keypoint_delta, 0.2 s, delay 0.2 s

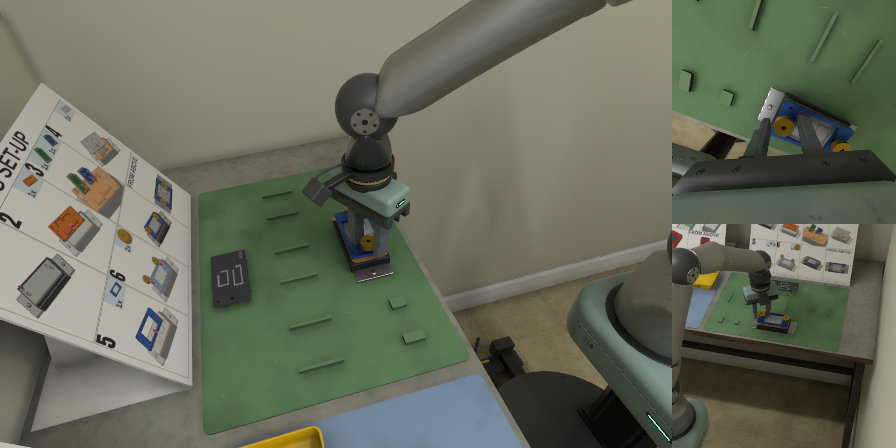R 24 448 455, 0 100 0, -71 0 70, 35. Camera 498, -4 67 74, 100 6 0

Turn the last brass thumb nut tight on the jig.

R500500500516499546485499453
